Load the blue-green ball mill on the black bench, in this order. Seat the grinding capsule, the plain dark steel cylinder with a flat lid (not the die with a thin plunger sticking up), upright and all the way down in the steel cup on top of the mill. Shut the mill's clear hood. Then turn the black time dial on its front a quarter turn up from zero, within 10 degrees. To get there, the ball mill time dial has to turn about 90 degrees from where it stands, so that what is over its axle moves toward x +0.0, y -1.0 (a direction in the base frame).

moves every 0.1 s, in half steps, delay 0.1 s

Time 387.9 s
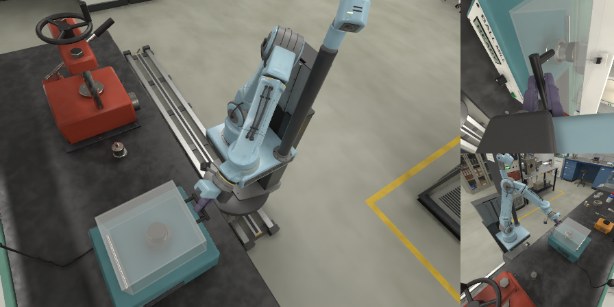C556 R496685323443564448445424466011e549611416

R504508499
R505506497
R505506497
R505506497
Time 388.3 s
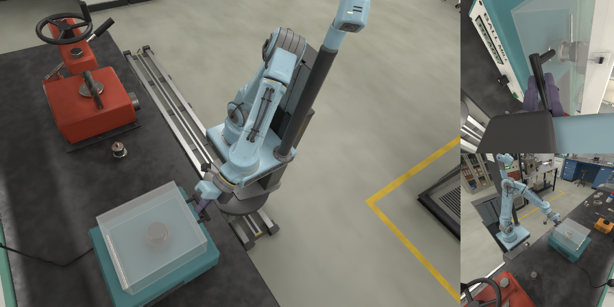C556 R496686323443564448445424466011e550612415

hold
hold
R500500500500500500500
hold
hold
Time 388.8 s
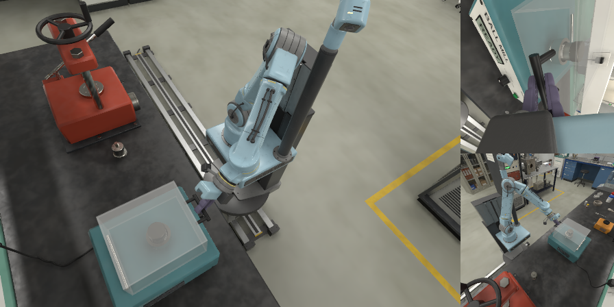C556 R496686323443564448445424466011e551612415

hold
R500500498500500500510
R500500498500500500507
R500500500
hold
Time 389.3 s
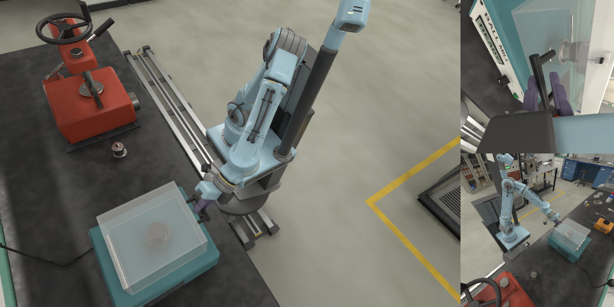C556 R496686323443564448445424466019e551612414

R502498500500500500505
R511490508500500498500
R523478520
R528486527494514497500
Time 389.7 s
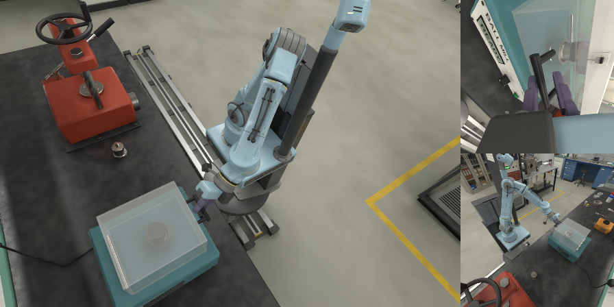C556 R498685324444564448444424466023e549610419

R530504526490532498500
R527522517488542498500
R520532512486544497500
R509526506490532500500
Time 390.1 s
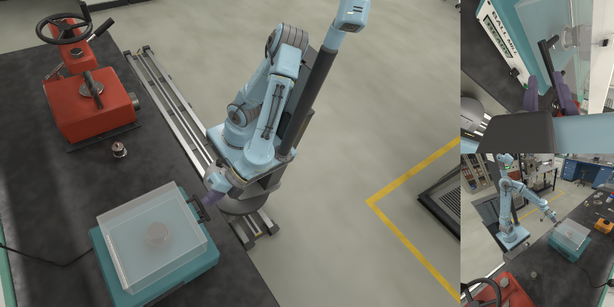C556 R504687329434562458437424486023e557612416

R504512501e509506485
Re482496497
R498502500500502500503
R506516501494518499500
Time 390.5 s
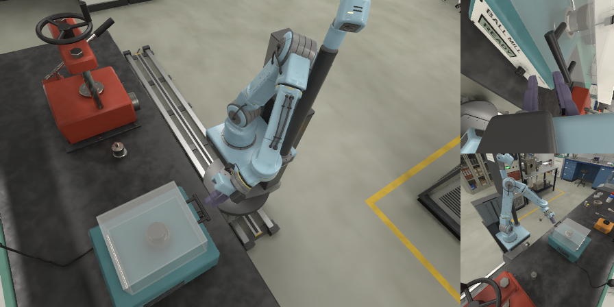C556 R505689330430561463436423495023e558613414

R511532504488536500504
R511544504486544501500
R506548503486546501505
R500552498485546503500
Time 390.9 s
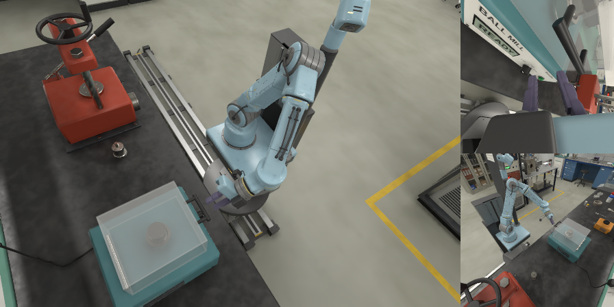C556 R507696330422558477438424518031e568621403

R499554494485546503506
R496556491485546505500
R490558490487546506504
R492552490489538506500
